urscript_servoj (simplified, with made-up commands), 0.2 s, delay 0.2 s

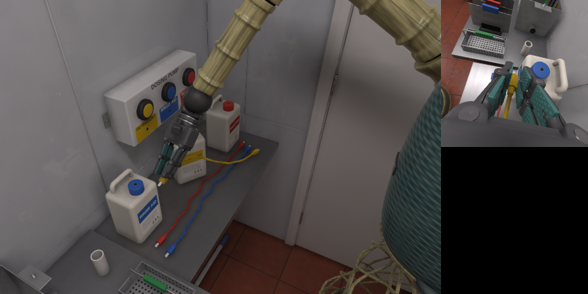R joints 126 -3 20 98 -112 31 -133, 762 145 256, 8 72 -69, 99 -10 1, 17. Torso joints 717. Camera 292 674 898, 37 -69 -63, -88 -48 0
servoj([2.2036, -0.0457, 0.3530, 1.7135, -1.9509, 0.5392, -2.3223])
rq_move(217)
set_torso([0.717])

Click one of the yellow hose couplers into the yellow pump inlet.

servoj([2.3545, -0.1242, 0.3542, 1.7916, -1.7514, 0.1223, -2.2113])
rq_move(255)
